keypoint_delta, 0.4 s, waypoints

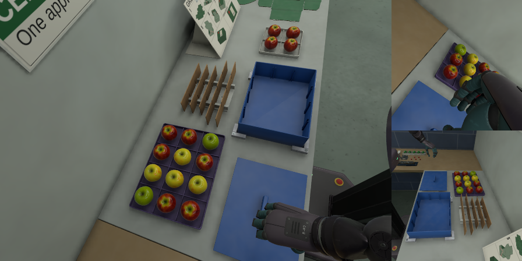R 107 551 26, 0 100 0, -94 0 33, 29, tips 15 23 125, 21 67 126, 4 68 126, -12 68 122, -28 66 109. Base. Camera 770, -11 87 49, 99 13 0

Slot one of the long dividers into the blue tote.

R487517616486500505515500496t500508500i500495500m500494500r500494500l500498500 B500500500
